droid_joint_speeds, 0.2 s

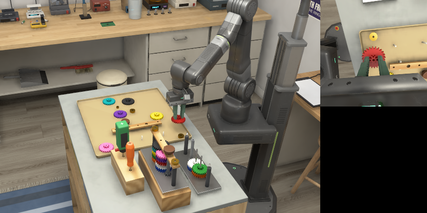R joints -40 20 101 1 59 -64, 371 196 90, 0 0 -100, 97 23 0, 21. Torso joints 393. Base. Camera 657 1629 1084, -12 -83 -55, -99 12 3

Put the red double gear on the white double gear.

[-0.35, -0.05, -0.43, 0.01, 0.47, 0.47, 1.00, 0.000, 0.000, 0.000, 0.00]
